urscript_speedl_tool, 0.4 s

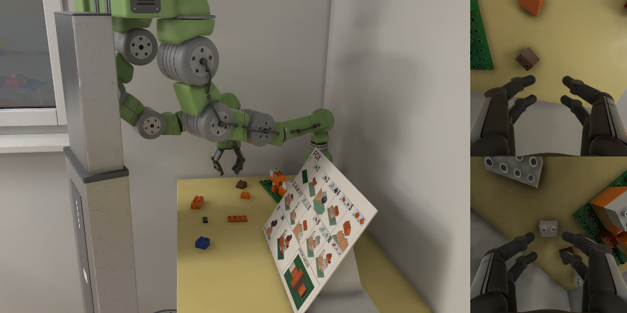R 300 611 1438, 6 99 13, -90 0 43, 42, tips 19 -29 147, 18 29 147, -18 28 146, -18 -28 146. L -22 595 1561, -1 100 1, -96 -1 -28, 42, tips 18 29 146, 18 -29 146, -18 -28 146, -18 29 146. Base. Camera 654, 0 33 94, 100 -1 0

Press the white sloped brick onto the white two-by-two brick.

speedl(in_tool([0.006, 0.000, 0.041, 0.00, 0.00, 0.00]), a=5) # right
rq_move(198) # right
set_thumb([0.000, 0.022, 0.000]) # right
set_index([0.000, -0.023, 0.000]) # right
set_middle([0.000, -0.019, 0.002]) # right
set_ring([0.000, 0.019, 0.002]) # right
speedl(in_tool([0.000, 0.000, 0.000, 0.00, 0.00, 0.00]), a=5) # left
rq_move(171) # left
set_thumb([0.000, 0.000, 0.000]) # left
set_index([0.000, 0.000, 0.000]) # left
set_middle([0.000, 0.000, 0.000]) # left
set_ring([0.000, 0.000, 0.000]) # left
set_base([0.000, 0.000, 0.000])
